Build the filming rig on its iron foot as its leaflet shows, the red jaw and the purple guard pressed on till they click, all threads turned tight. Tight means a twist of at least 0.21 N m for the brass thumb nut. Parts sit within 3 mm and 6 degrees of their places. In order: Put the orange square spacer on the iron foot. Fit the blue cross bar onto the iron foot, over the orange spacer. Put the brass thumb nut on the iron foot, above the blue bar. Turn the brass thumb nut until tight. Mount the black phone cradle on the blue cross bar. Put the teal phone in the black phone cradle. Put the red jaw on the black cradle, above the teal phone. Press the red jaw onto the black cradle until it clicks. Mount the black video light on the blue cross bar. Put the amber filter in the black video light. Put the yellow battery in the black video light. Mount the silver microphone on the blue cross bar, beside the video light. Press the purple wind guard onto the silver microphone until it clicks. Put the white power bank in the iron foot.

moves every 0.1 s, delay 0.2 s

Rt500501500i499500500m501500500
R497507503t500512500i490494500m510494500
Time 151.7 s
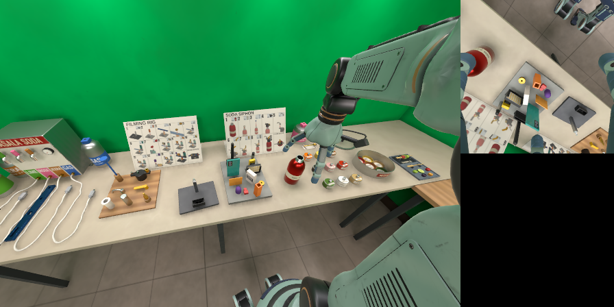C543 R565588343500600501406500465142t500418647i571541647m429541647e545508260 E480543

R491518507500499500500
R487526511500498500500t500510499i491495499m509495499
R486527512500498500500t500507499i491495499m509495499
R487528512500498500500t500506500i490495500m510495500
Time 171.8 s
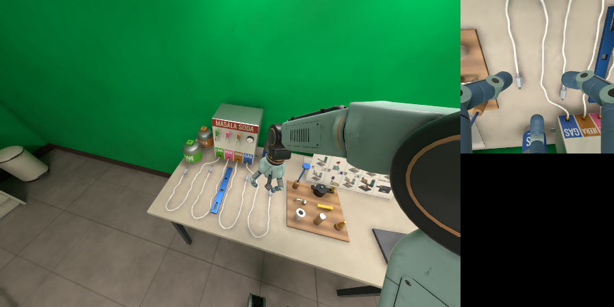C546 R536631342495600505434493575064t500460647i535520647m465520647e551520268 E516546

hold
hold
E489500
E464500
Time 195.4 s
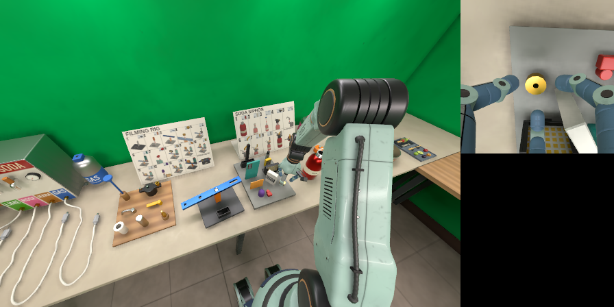C546 R571665371500600500401500515048t500468646i528516647m472516647e558536318 E481546

R500516505500516500500
R500522504500513500500
R500523502500507500500t500505500i495497500m504497500
R500515501500503500500
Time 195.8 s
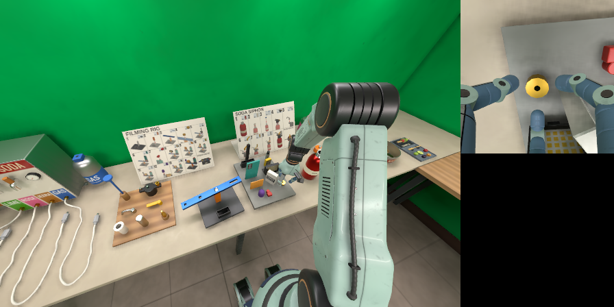C546 R571671372500600500405500530048t500468646i528516647m472516647e559540322 E481546

Rt500505500i495497500m504497500
Rt500505500i495497500m505497500
Rt500505500i495497500m505497500
R500500500t500505500i495497500m505497500
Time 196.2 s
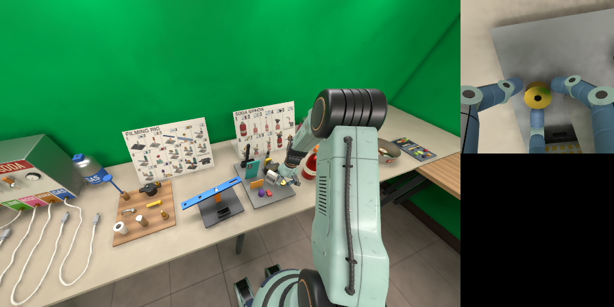C546 R571675373500600500406500533036t500474646i522513647m477513647e559542324 E481546

Rt500505500i495497500m505497500
Rt500505500i499500499m500500499
Rt500503499i495497498m505498498
Rt500508496i487493494m513493494
Rt500512494i481488490m520489490
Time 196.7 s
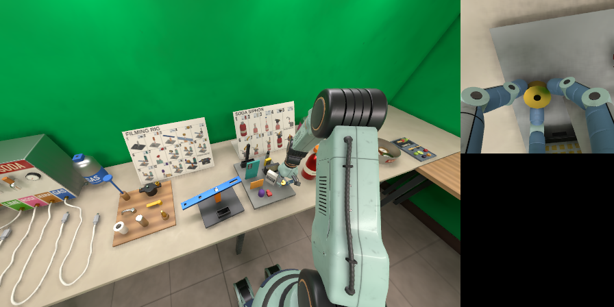C546 R571675373500600500405500533028t500479647i519511647m480512647e559542324 E481546

Rt500514493i480488488m520488489
hold
Ri480490489
Rm519490490
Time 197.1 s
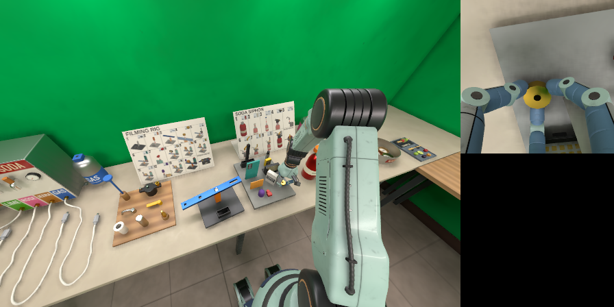C546 R571675372500600500405500533025t500480646i518509647m482510646e559542324 E481546

hold
hold
R500484500500497500500
R500467500500492500500
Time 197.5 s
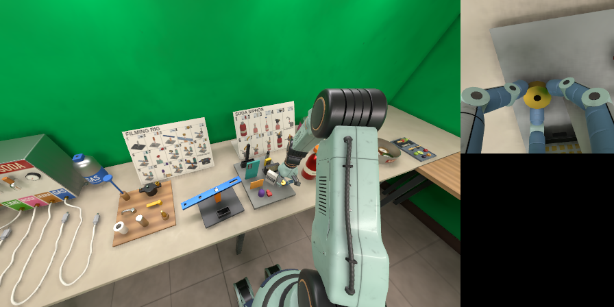C546 R571675372500600500405500533025t500480646i518510646m482510646e559542324 E481546

R499452500500482500500
R495446498500471500500
R481452493500464500500
R465465486499462500500
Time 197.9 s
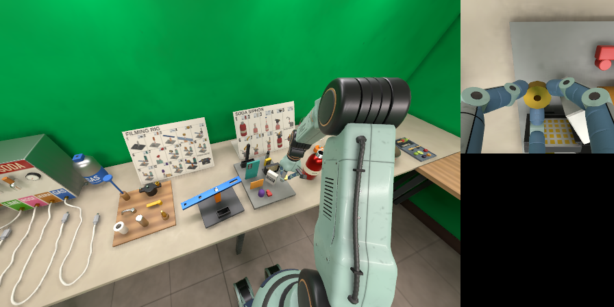C546 R569654372500600501400500500025t500480646i518510646m482510646e557531314 E481546

R453479481499463500500
R447491479499465501500
R444496478499467501500
R444497478500468501500
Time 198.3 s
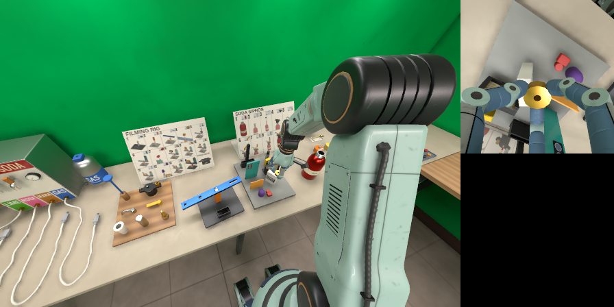C546 R552646365500600500412500453025t500480646i518510646m482510646e548523303 E481546

R444497477500467501500
R444496477500467501500
R444496478499468501500
R443497479499467501500
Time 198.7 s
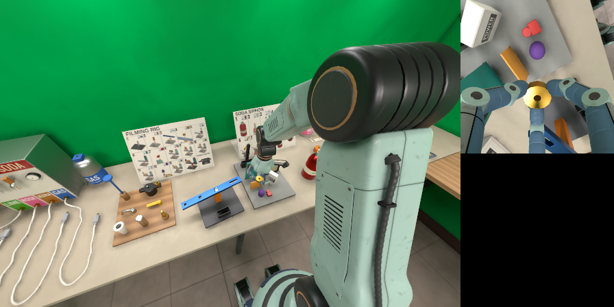C546 R524644353500600500450501413025t500480646i518510646m482510646e540519296 E481546

R442497483499467501500
R442497489500467501500
R442498499500467501500
R445499508499469501500
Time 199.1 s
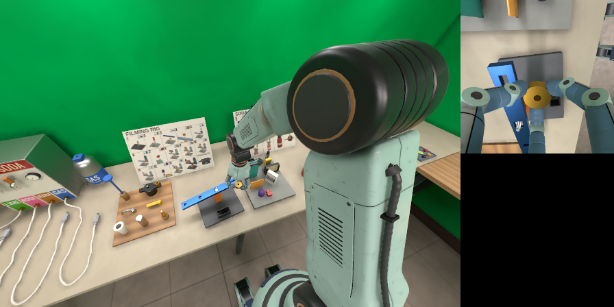C546 R503643347500600500492500400025t500480646i518510646m482510646e532519293 E481546

R458504510499477501500
R474509507500486501500
R489507503500494501500
R497502501
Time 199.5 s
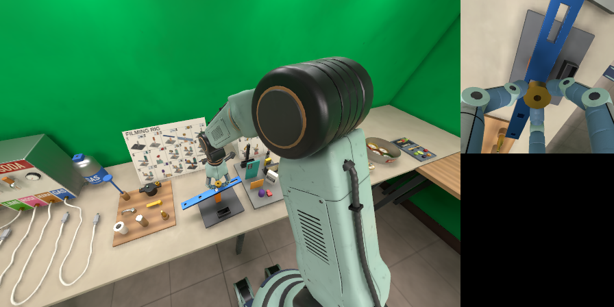C546 R484645349501600500527500404025t500480646i518510646m482510646e523524298 E481546

hold
hold
R501505498500500500500
R502509495
R501509496
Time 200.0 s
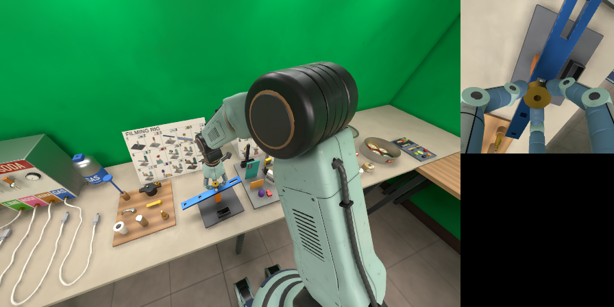C546 R483645349500600500528500404025t500480646i518510646m482510646e522525299 E481546

R501506499
R500503500
hold
R500500500
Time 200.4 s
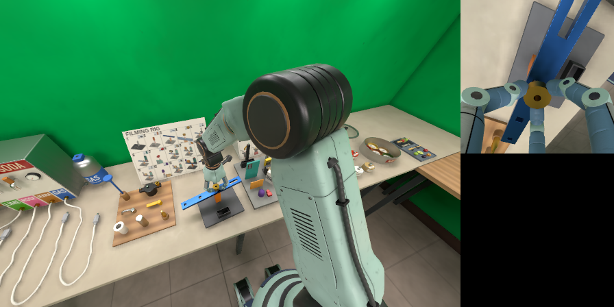C546 R484649348500600500528500404025t500480646i518510646m482510646e522526299 E481546

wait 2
R500501500
R500503500
R500504500
R500504500
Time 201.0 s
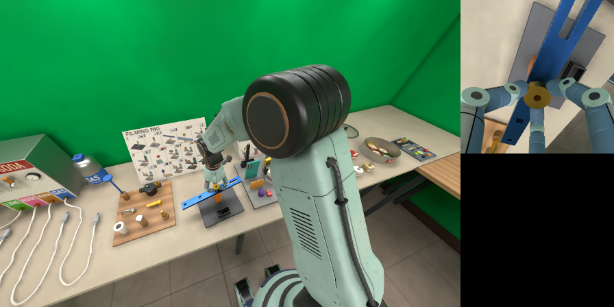C546 R484650348500600500528500404025t500480646i518510646m482510646e521526300 E481546

R500502500501500499500
hold
R500501500500500500500
hold
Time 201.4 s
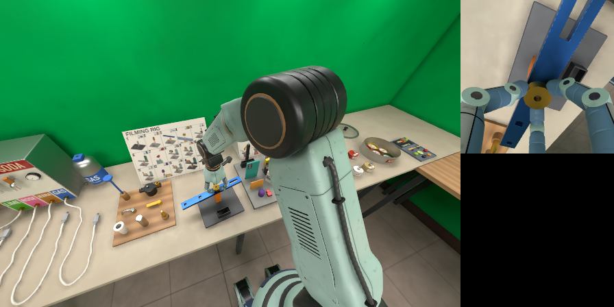C546 R484651348501600501528500404025t500480646i518510646m482510646e521527300 E481546

hold
R500501500500522500500
R500501499500545500500
R500501499500554499500
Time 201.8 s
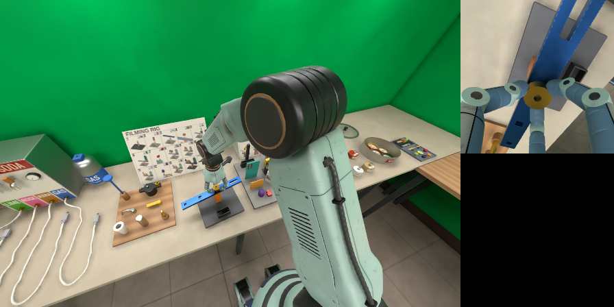C546 R484651348500600500516500401025t500480646i518510646m482511646e521527300 E481546

R500501499500554499500
R500501499501554500500
R500501499501555500500
R499501498500554500500
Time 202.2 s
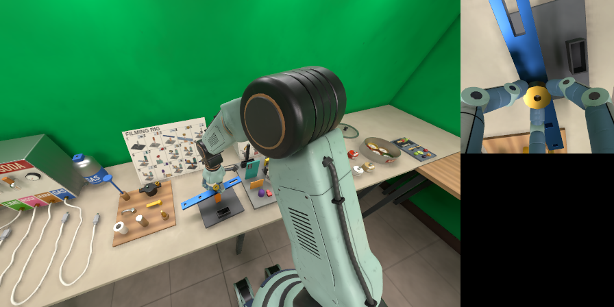C546 R484651348500600500440500420025t500480646i518509646m482510646e521527300 E481546

R499501498500555499500
R499501499500555499500
R499501499500554500500
R499501499500555500500
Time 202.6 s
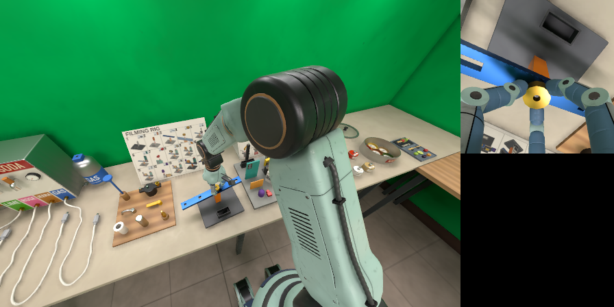C546 R484651348500600500402500479025t500479646i517509646m482510646e521527300 E481546

R498501499500555500500
R498500499500555500500
R498500499500555500500t500515493i482490490m520491490
R498501499501554500500
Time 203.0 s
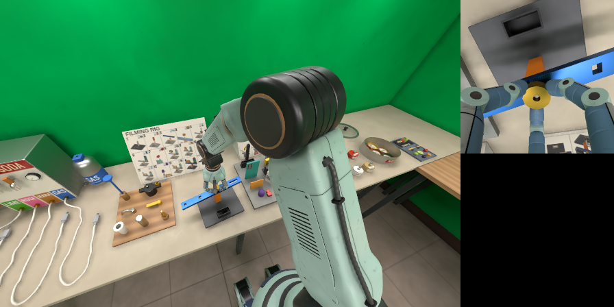C546 R484651348500600500418500557025t500479646i517509646m481510646e521527300 E481546

R498500500501554500500
R498500500500554500500
R498501500500554500500
R498500500500555500500
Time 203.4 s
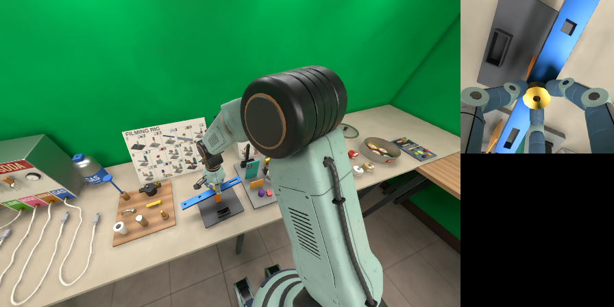C546 R484651348500600500495500600025t500480646i517510646m481510647e521527300 E481546

R498500500501554500500
R498500501501554500500
R498500501501555500500
R498500501501554500500
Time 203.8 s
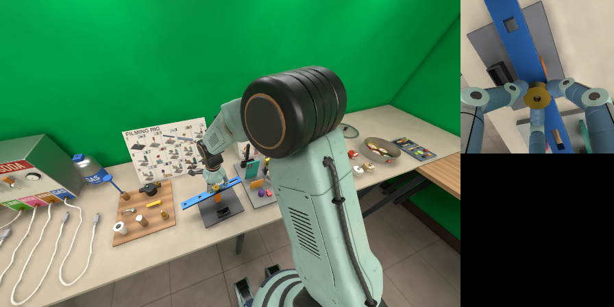C546 R484651348500600500561500579025t500480646i517510646m481511647e521527300 E481546

R499500501501554500500
R499500501500554500500
R499500501500555500500
R500500501501554500500
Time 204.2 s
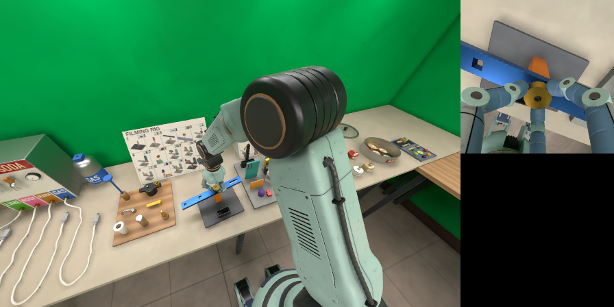C546 R484651348500600500600500499025t500481646i518510646m482511647e521527300 E481546

R500500501501550500500t500510496i485492493m515491493
R500500501500532500500t500504499i495497498m505497498
R500500501500512500500t500499500i501501500m499501500
Rt500497500i502502500m497502500
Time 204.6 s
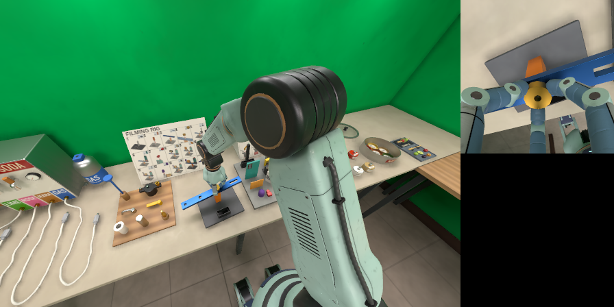C546 R484651348500600500579500439025t500480646i518510647m482511647e521527300 E481546

Rt500495500i504502500m496502500
Rt500494500i505503500m496502500
Ri504502500m497501500
Ri502501500
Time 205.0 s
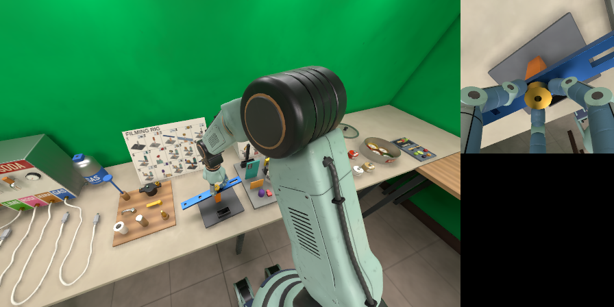C546 R484651348500600500576500435033t500476646i521512647m478514647e521527300 E481546

R500500500500496500500
R500499500500477500500m500499500
R499498500500456500500
R499498500500446500500
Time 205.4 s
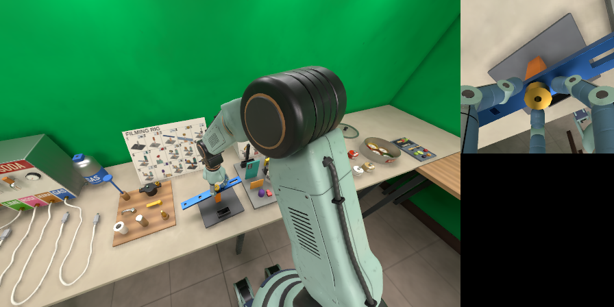C546 R484651348500600500581500441039t500473646i524513647m476514647e521527300 E481546

R499499500499445500500
R499500500499445500500
R499500500499444501500
R500500499499444501500
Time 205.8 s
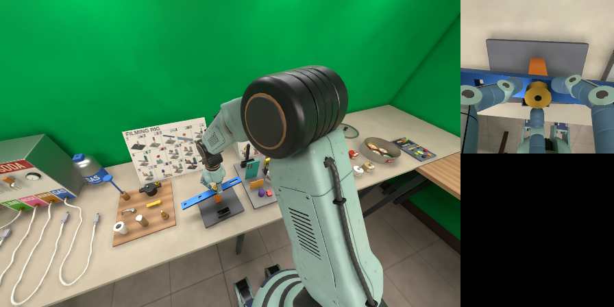C546 R483650348500600500599500516039t500473646i524513647m476514647e521527300 E481546

R500500499500444501500
R499499499500445500500
R499499500500444500500
R500500500499444501500
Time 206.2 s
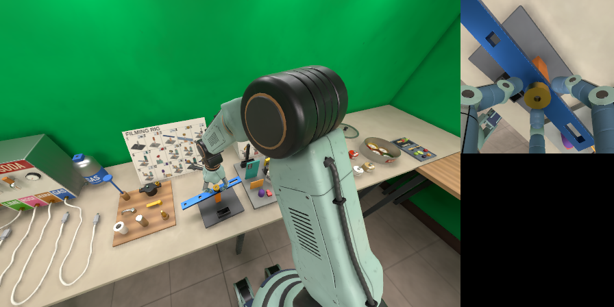C546 R483650348500600500545500589039t500473646i524513647m476514647e521526300 E481546

R500500499499444501500
R500500499500444500500
R500500499500445500500
R500500499499444500500
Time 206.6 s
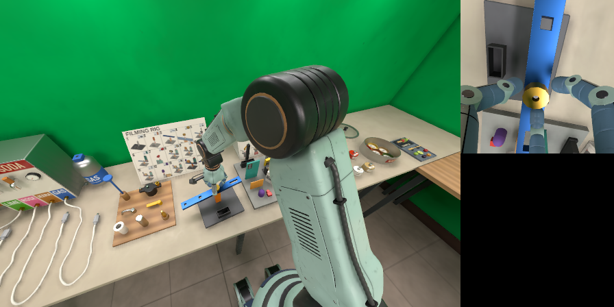C546 R483650348499600500464500593039t500473646i524513647m476514647e521526299 E481546

R501500500499444500500
R501500500500445500500
R501500500500445501500
R500500499499444501500
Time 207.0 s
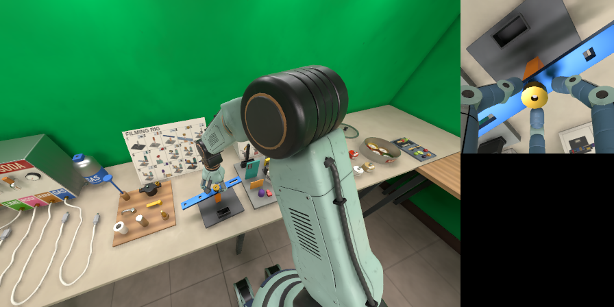C546 R483650348500600500407500536039t500473646i524513647m476514647e521526299 E481546

R500500500499444500500
R500500500500444500500
R501500500500444501500
R501500501500444501500
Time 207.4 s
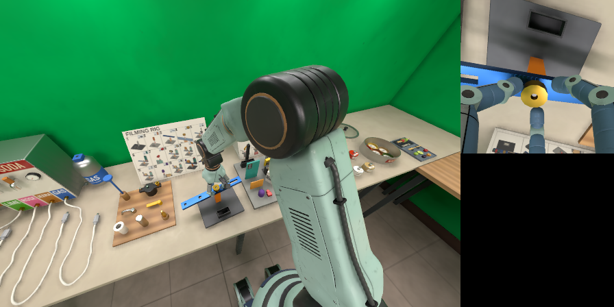C546 R483650347500600499411500455039t500473646i524513647m476514647e521526300 E481546

R501500501500444500500
R500500501500445500500
R499500500500444500500
R500501500499444501500
